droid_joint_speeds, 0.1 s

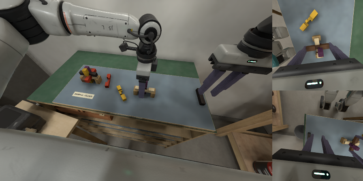R joints 111 55 -92 116 107 -98 -116, 388 -229 155, 0 0 -100, 3 100 0, 35. L joints 105 16 -102 94 -76 82 -16, 437 22 75, 0 0 -100, 100 -3 0, 99. Torso joints 355. Base. Head 9 53. Camera 143 11 435, 59 9 -80, 15 -99 0

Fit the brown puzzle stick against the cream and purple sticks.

[0.00, 0.00, 0.00, 0.00, 0.00, 0.00, 0.00, 0.72, -0.02, 0.01, -0.02, 0.02, -0.02, -0.02, 0.00, 0.31, 0.000, 0.000, 0.000, 0.00, 0.00, 0.00]
